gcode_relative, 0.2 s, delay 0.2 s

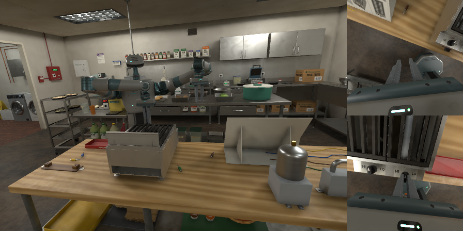R 496 6 186, 0 0 -100, -48 -88 0, 11. L 545 397 308, 0 0 -100, 0 -100 0, 29. Base. Camera 1675 -146 553, -92 28 -27, 30 95 -6

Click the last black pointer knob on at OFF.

T1 G91 G1 X0.2 Y-0.2 Z-6.9 A0.1 B-0.4 C0.0 S0.0
